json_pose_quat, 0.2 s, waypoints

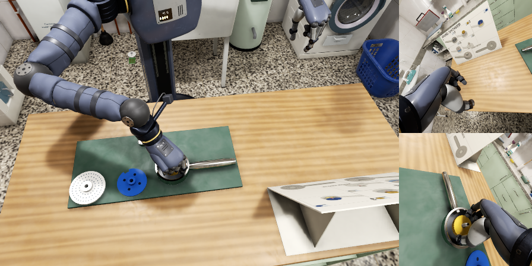R 593 -242 48, -6 -2 -100, 92 39 -7, 32, tips 15 12 125, 15 74 125, 6 45 63, -10 43 56, -22 42 51. L 519 233 268, 0 0 -100, -100 0 0, 28, tips 15 -17 125, 15 -76 125, 6 -43 75, -10 -40 66, -21 -39 59. Camera 920 -353 747, -47 29 -84, 50 87 2
{"right": {"position": [0.593, -0.242, 0.048], "rotation": [0.019, -0.553, -0.833, 0.027], "gripper": 0.032, "thumb": [0.015, 0.012, 0.125], "index": [0.015, 0.074, 0.125], "middle": [0.006, 0.045, 0.063], "ring": [-0.010, 0.043, 0.056], "little": [-0.022, 0.042, 0.051]}, "left": {"position": [0.519, 0.233, 0.268], "rotation": [0.001, 0.707, -0.707, 0.000], "gripper": 0.028, "thumb": [0.015, -0.017, 0.125], "index": [0.015, -0.076, 0.125], "middle": [0.006, -0.043, 0.075], "ring": [-0.010, -0.040, 0.066], "little": [-0.021, -0.039, 0.059]}}

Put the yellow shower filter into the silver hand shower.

{"right": {"position": [0.593, -0.242, 0.035], "rotation": [0.016, -0.556, -0.831, 0.023], "gripper": 0.018, "thumb": [0.016, 0.026, 0.123], "index": [0.016, 0.063, 0.123], "little": [-0.021, 0.041, 0.051]}, "left": {"position": [0.519, 0.233, 0.267], "gripper": 0.027, "thumb": [0.014, -0.018, 0.124], "index": [0.014, -0.076, 0.125], "little": [-0.021, -0.039, 0.060]}}
